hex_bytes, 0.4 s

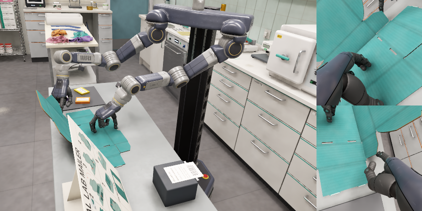R -404 616 1146, 19 95 25, -21 29 -93, 0, tips 38 83 86, 26 140 100, 5 40 64, -9 37 59, -21 38 54. L -201 643 997, -1 100 0, 93 1 37, 81, tips 16 3 124, 23 -94 126, 6 -92 124, -10 -40 65, -21 -40 58. Base. Camera 1519, 3 46 89, 100 -7 0

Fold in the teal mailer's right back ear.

92C80A80880B88779DFFF800800800800800800800800800800800800800800800800800800800800800252800800800800800800800800800800800800800800800800800800
